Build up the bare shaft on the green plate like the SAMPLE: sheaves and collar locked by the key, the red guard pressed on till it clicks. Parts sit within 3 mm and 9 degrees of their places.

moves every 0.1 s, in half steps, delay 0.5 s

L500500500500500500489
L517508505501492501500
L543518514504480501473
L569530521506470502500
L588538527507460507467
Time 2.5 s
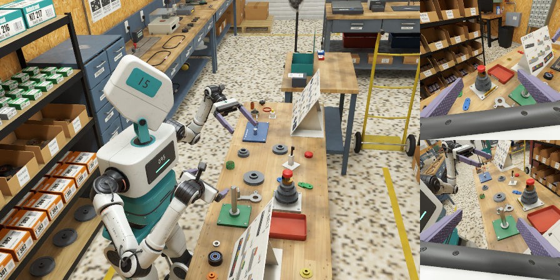C531 R486723548526548584581537454128e422747473 L525723644553538424421490440128e457764706

L595544534509454508500
L594546536507452507489
L590546534507450507500
L584546535509450508496
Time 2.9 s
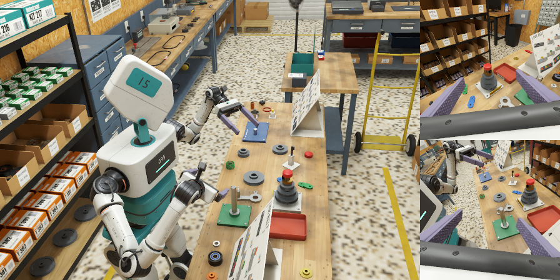C531 R486723548526548584581537454128e422747473 L534727646562541433430490429101e457763707

L571546534508450509500
L557548532505450510500
L541548529502450510500
L526546525502450510500
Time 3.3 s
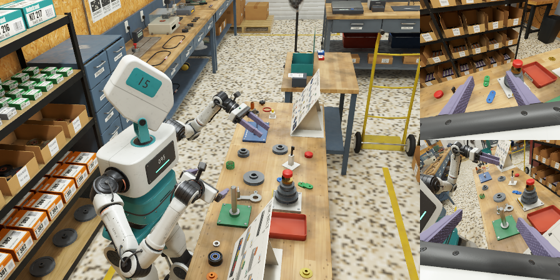C531 R486723548526548584581537454128e422747473 L554737654578549461459492409076e459757710

L511546518502450510500
L498546511501450511500
L485546508499452513500
L472546502498452511500
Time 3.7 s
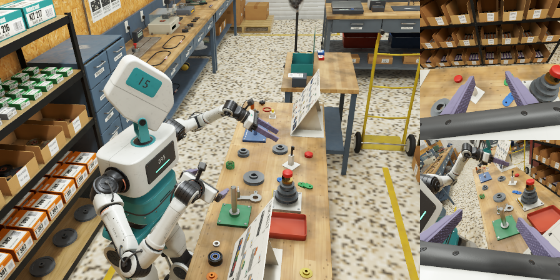C531 R486723548526548584581537454128e422747473 L566746660582556489491494401072e465749713

L460546494498450511500e572370449
L450546485497450513500
L439548472495452512500
L430546464492452509500e564428407
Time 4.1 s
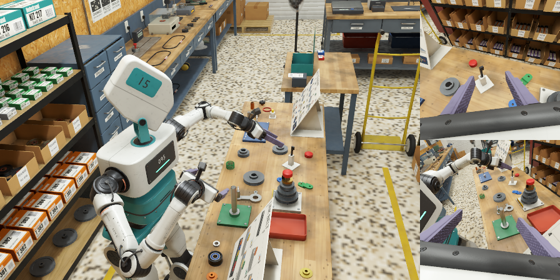C531 R486723548526548584581537454128e422747473 L568756663576562520529496404072e476732713

L422546458491452510500e555432399
L417544455491452510500e547450402
L424554462491456508500e541486421
L441568477492464506500
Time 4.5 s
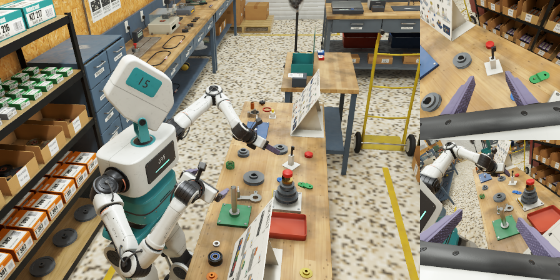C531 R486723548526548584581537454128e422747473 L557768660556569547565498424072e496701697

L466568494493476505500
L492554509
L502534513
L502514507499500501500
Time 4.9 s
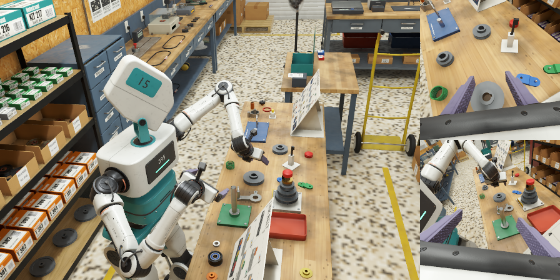C531 R486723548526548584581537454128e422747473 L539779651533574558587499452072e507691676

hold
hold
L500502500
L503510500499500499500
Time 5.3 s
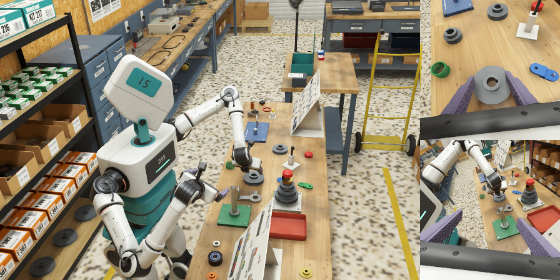C531 R486723548526548584581537454128e422747473 L535790652525576560592500461072e511696673

L506516500
L503516500
L501514499
hold
hold
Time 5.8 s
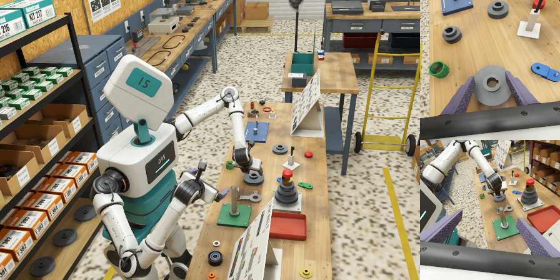C531 R486723548526548584581537454128e422747473 L535791652525577559592500461072e511696673

L500500500500500500462
hold
hold
hold
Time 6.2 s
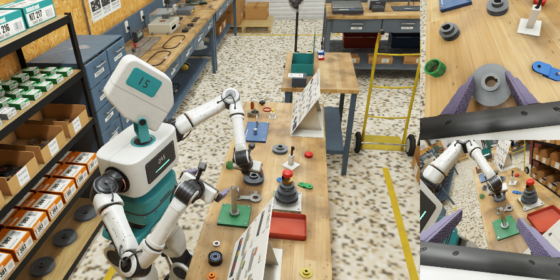C531 R486723548526548584581537454128e422747473 L536794652525577559592500462072e512697672

hold
hold
L501496501
L500482500
L500466500e489478506
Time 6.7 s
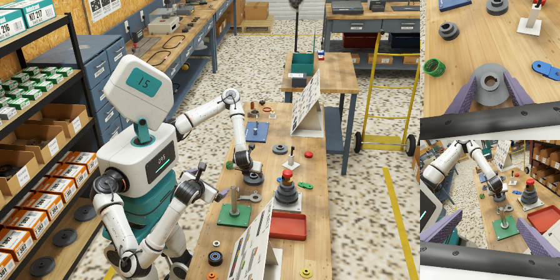C531 R486723548526548584581537454128e422747473 L536794652525577559592500462052e512697672

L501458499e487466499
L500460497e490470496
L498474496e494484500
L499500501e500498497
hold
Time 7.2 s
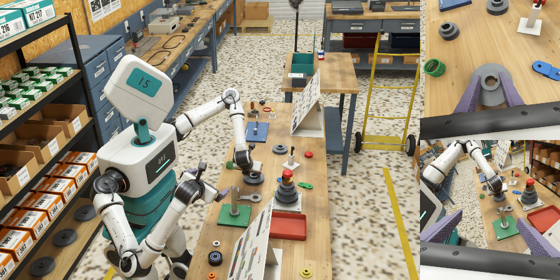C531 R487724548526548584581537454128e422747473 L536794652524577559592500462043e511697672

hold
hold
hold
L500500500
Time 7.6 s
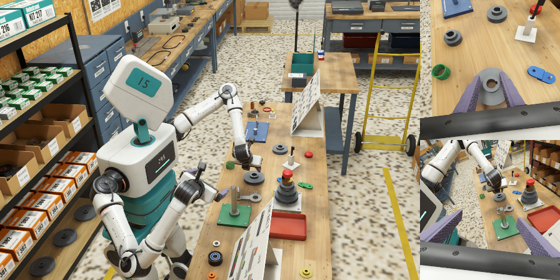C531 R486723548526548584581537454128e422747473 L536786652525577559592499461045e509692673

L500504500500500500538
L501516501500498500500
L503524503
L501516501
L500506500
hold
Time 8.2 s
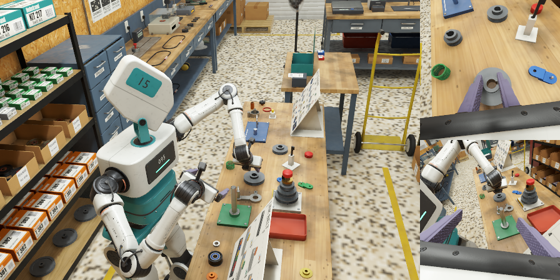C531 R486723548526548584581537454128e422747473 L536787652525577559592500462034e509692672

hold
hold
hold
L500510500501498501500
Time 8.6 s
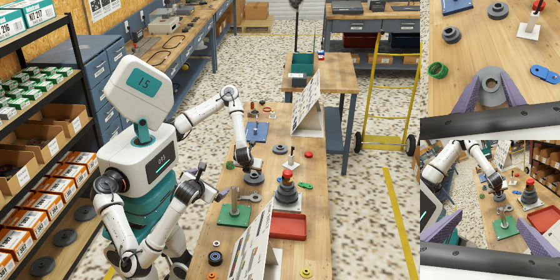C531 R486724548526548584581537454128e422747473 L537791652524577560593500463059e510693671

L500518500
L500518500
L499512501
hold
L500502500
L500502500499500501462
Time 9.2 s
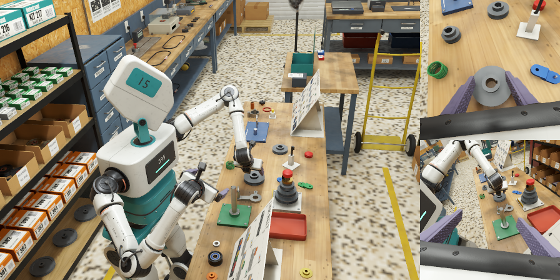C531 R486723548526548584581537454128e422747473 L537792652524576560593500463072e511694670

L500500500
hold
hold
hold
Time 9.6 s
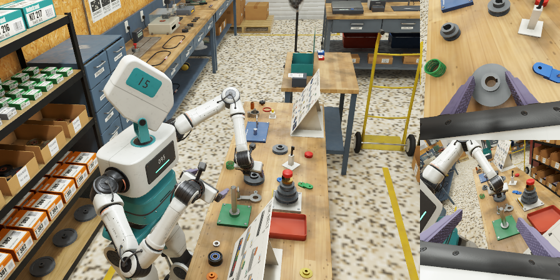C531 R486723548526548584581537454128e422747473 L536794652523576560593500463072e512695669

hold
hold
hold
L500498500
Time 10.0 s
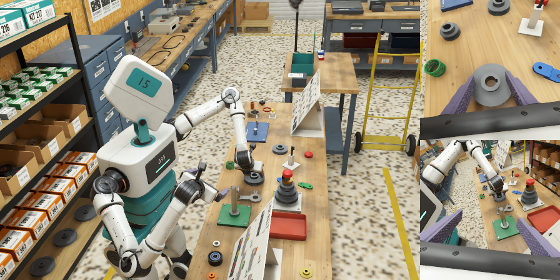C531 R486723548526548584581537454128e422747473 L536794652523577560593501463072e511695670

L500484500
L500468500
L501458499
L498458496
L500472497
hold
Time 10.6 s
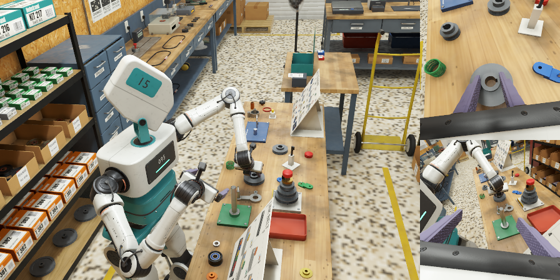C531 R486724548526548584581537454128e422748473 L536794652523577560593501463043e511695670

hold
L499494499501500499500
hold
L501490496501502499500
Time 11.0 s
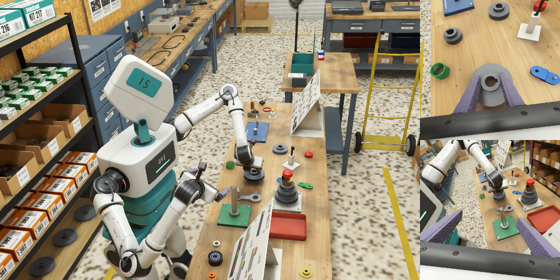C531 R486723548526548584581537454128e423747473 L536787652523577559593501463043e509691672

L508472485501512499500
L512448471501526499500
L520424456501538499500e479470511
L524410449501546499500e474466517
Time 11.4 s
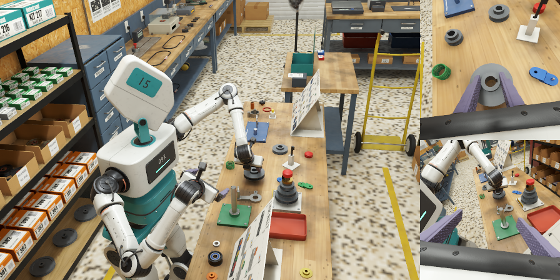C531 R486723548526548584581537454128e423747473 L536787652523577560593501463043e509691672

L525408445501550499500
L524412443501552499500
L521418444500552500500
L518422444500552500500
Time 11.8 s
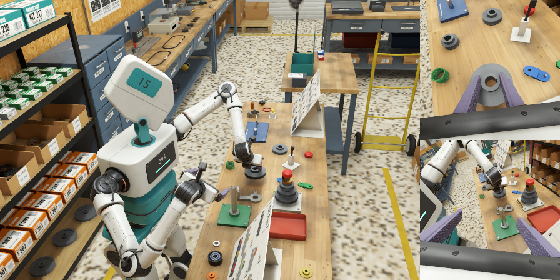C531 R487724548526548584581537454128e423748473 L539780648531577556587500451043e506687674

L512430444501552499500
L510440444501552499500
L505454446501552499500
L501466448500552497500
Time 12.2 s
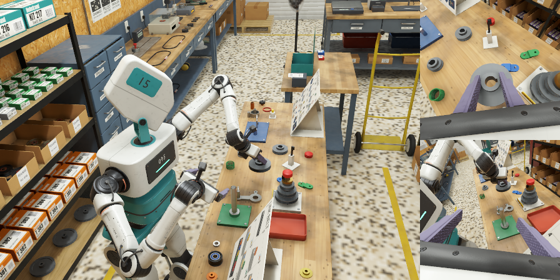C531 R486723548526548584581537454128e422747473 L544763638548577542566500424043e501681677

L494480449500552497500e491532537
L489488450501552499500e495538539
L484494451500552500500e492536536
L482494451499552499500e489534533
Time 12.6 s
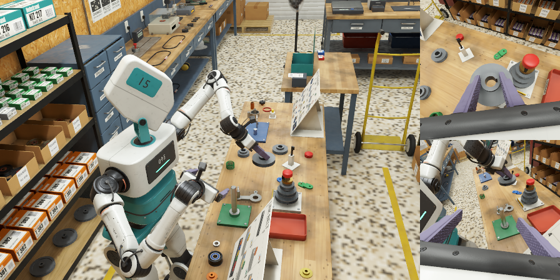C531 R486724548526548584581537454128e422747473 L547749625561577520530501405043e495679684

L477494453499552499500e489534530
L476494455500552500500
L475494456501552499500
L471494458500552497500
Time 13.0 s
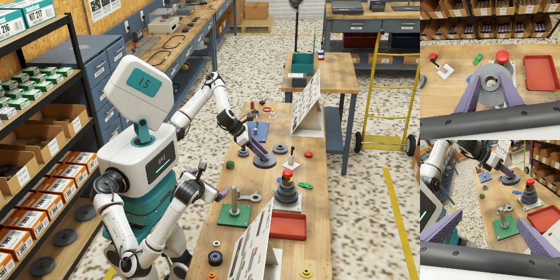C531 R487724548526548584581537454128e422747473 L546745613564577491485501401043e492687694

L464494460499552499500
L458494463499554499500
L454494464500554497500
L450494466499552499500
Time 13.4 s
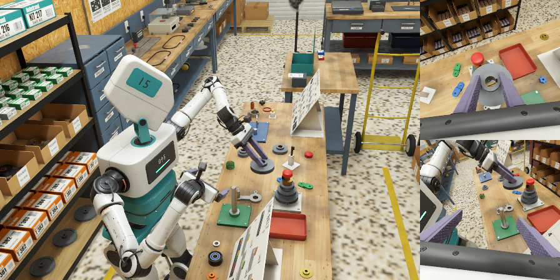C531 R486724548526548584581537454128e422747473 L542745602554577467448500415043e490694699

L446494468500552500500
L443494471501552499500
L440494474500552497500
L436496475499552499500
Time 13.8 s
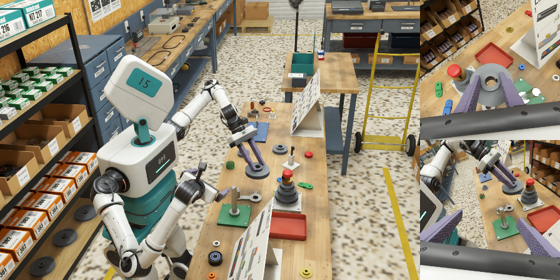C531 R486724548526548584581537454128e422747473 L534745594537577447418500443043e490698702

L439500478497550500500e518504486
L445506481499544499500
L461518487500532500500
L474526493500520500500
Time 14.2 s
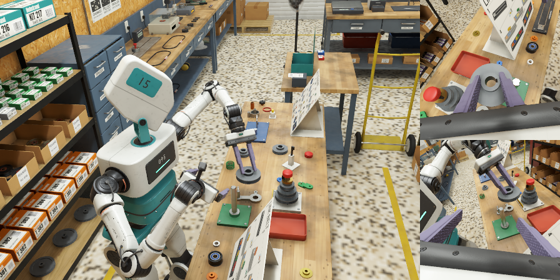C531 R486724548526548584581537454128e422747473 L522745586513577438402500480043e491698700

L487518499
hold
L499494501500500500500
hold
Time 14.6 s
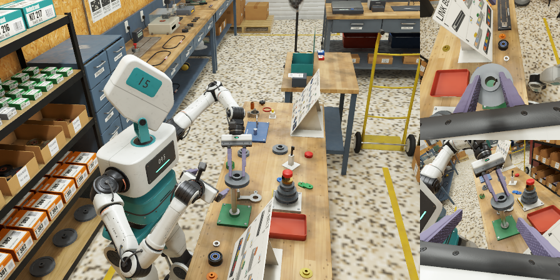C531 R486724548526548584581537454128e422747473 L509747581490577436401500515043e495698696

L501496501497500500500
hold
L500500506
L500502503
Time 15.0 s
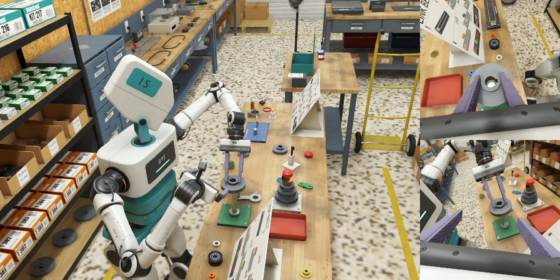C531 R486724548526548584581537454128e422747473 L507751581486577437402500521043e496698696

L499504501
L499504501
L499504501
L500504500
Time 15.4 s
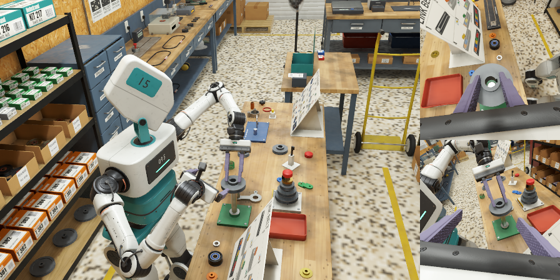C531 R486724548526548584581537454128e422747473 L507751581486576437402500521043e496699696

L500504500
hold
L499496501
hold
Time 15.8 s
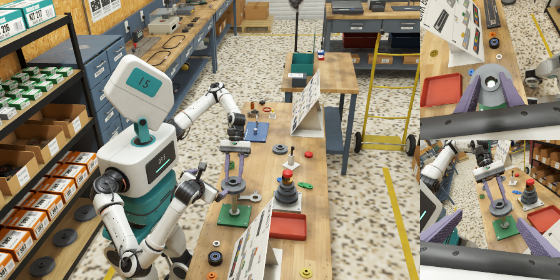C531 R486724548526548584581537454128e422747473 L507753581486576437402500521043e496699696

hold
L499518501
L499540501
L500552500
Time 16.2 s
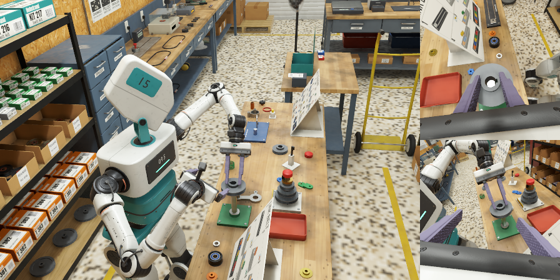C531 R486724548526548584581537454128e422747473 L507754581486576437402500521043e496700696

L501552501
L499552501
L499552501e508500488
L499552501e509492484
L500550503e510494482
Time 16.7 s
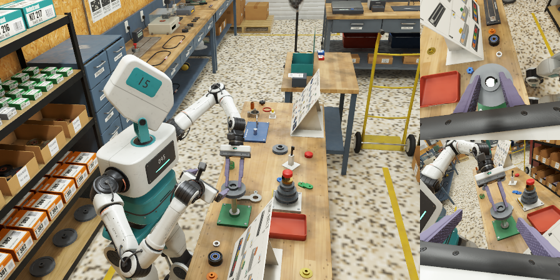C531 R486724548526548584581537454128e422747473 L507761581486576437402500521043e497701696

L500546503
L499540501
L499526501e509492484
L500512503
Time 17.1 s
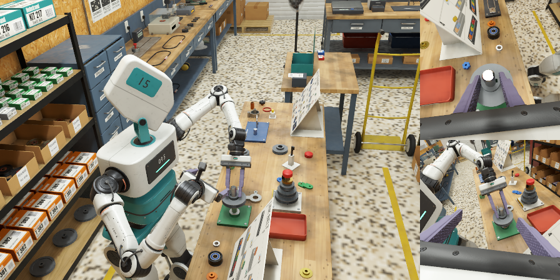C531 R486724548526548584581537454128e422747473 L507772581486576437402500521043e499702695

L500500500
L499502501501500499517
hold
hold
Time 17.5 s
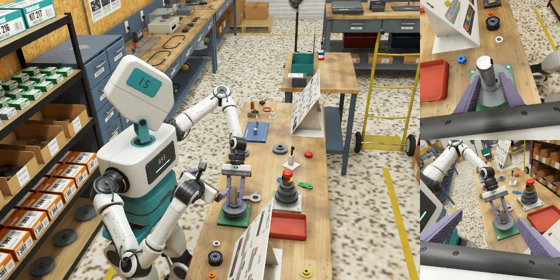C531 R486724548526548584581537454128e423747473 L507785581486576437402500521043e502701690

hold
hold
hold
hold
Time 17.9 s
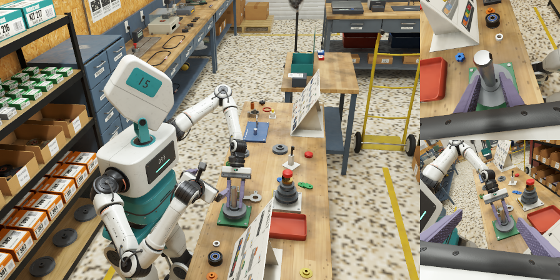C531 R486723548526548584581537454128e422747473 L507786581487576437402501521043e502700689

hold
L504486520
L508472539500500500503
L512460553
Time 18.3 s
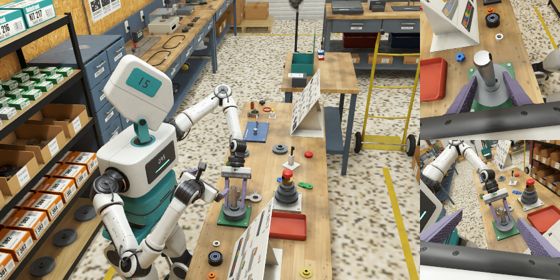C531 R486724548526548584581537454128e422747473 L507786581487576437402501521060e502700689

L512456553500500500512
L506456535
L502464515501502501500
L500478503
hold
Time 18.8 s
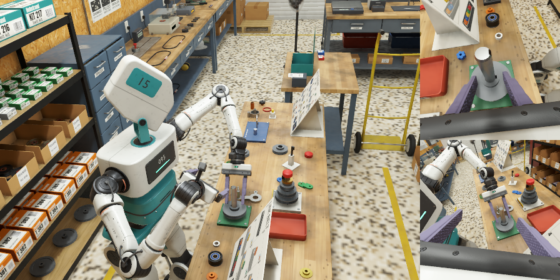C531 R486723548526548584581537454128e422748473 L508782587487576437402501521060e495704699

hold
hold
hold
hold
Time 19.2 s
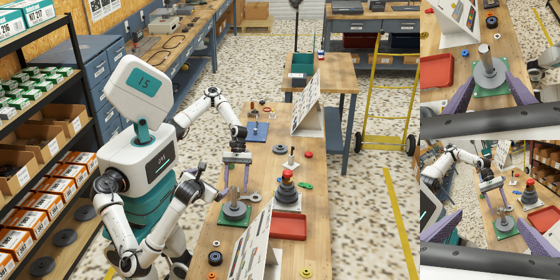C531 R486723548526548584581537454128e422748473 L509774594487576437402501522072e490708704

B500500505
B500500518
L501500501 B500500535
R500500503 B500500550
L500500503500498500500 B500500558
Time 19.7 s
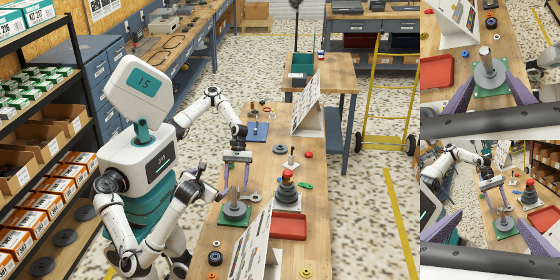C531 R486723548526548584581537454128e422747473 L509773593486576437402500522072e490708704

R500500503 B500500558
B500500550
B500500536
R500500497 B500500518
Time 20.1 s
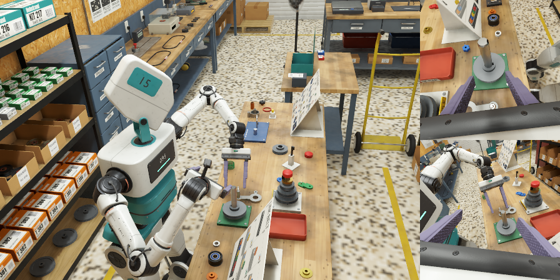C531 R491723556518548586585537462128e434747476 L509773604492576436401500512072e479708712

L500500497
hold
hold
R500500500
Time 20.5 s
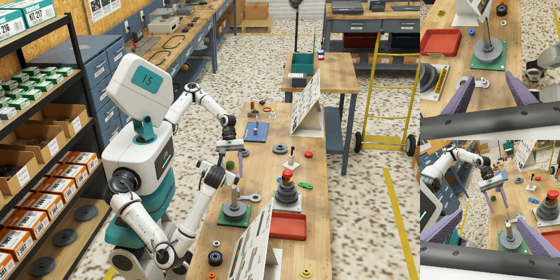C531 R495723569505548588589537474128e450747481 L507773619502576435400500497072e463708721

hold
hold
L523502510499488499500
L549504523497474500500
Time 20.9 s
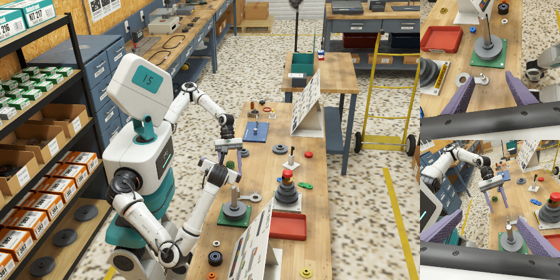C531 R496724570504548588590537476128e453747482 L507773620503576436400500496072e460708723

L571506534494462500500
L585508543494454498500
L592508550494450498500
L594508554494450498500
L594508563496448496500
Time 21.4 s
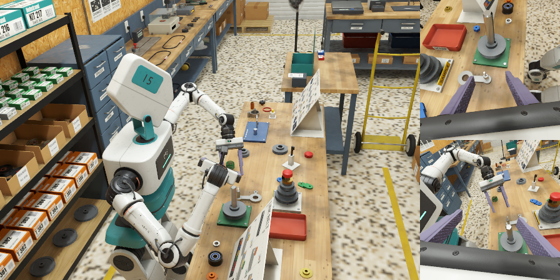C531 R496724570504548588590537476128e453747482 L510773622507576436401501489072e459708723

L590508570496448496500
L585506579496448496500
L583508587497448495500
L579508595498448493500
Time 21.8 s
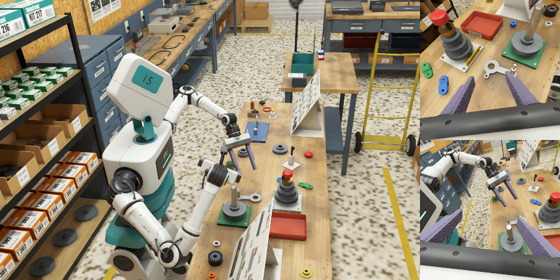C531 R496724570504548588590537476128e453748482 L532775634533573440412500452072e455713725

L571508601498448493500
L563508607498448493500
L558508613498448493500
L548508618498448493500
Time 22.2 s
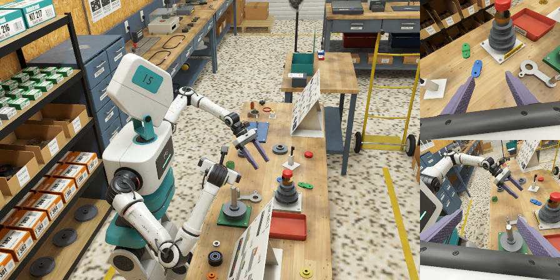C531 R496724570504548588590537476128e453748482 L548777648553570453434499425072e454715726

L538508622500448494500
L531506627501446493500
L527510623501448493500e514494496
L530522607501456493500e533480487
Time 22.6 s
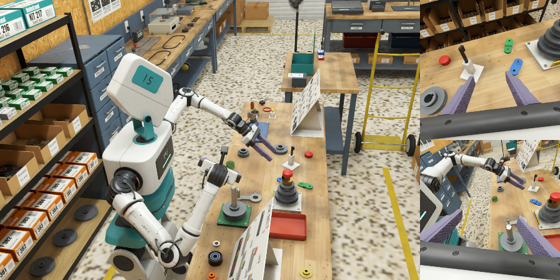C531 R496723570504548588590537476128e453747482 L565779674572566479472500404072e454716726

L533536589501466496500
L534540555503480497500
L528538522
L514524505
